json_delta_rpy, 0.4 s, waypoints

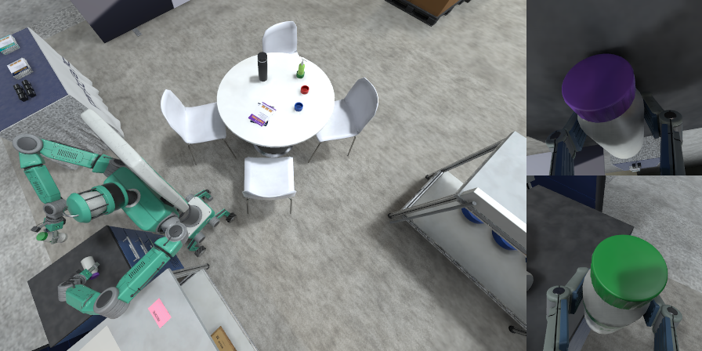R 527 -264 1018, 83 13 -54, 15 -99 -1, 53. L 542 -31 874, -8 -49 -87, 99 -16 0, 54. Base. Camera -236 706 2160, -25 -25 -94, -66 75 -3

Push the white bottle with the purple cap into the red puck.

{"right": {"position": {"x": -0.1, "y": 0.0, "z": 0.3}, "rotation": {"roll": -0.1, "pitch": 0.0, "yaw": 0.0}, "grip": 0.37}, "left": {"position": {"x": 0.6, "y": -0.1, "z": 0.4}, "rotation": {"roll": -0.3, "pitch": -0.2, "yaw": 0.0}, "grip": 0.38}, "base": {"forward": -0.1, "left": 0.0, "turn_left": 0.0}}
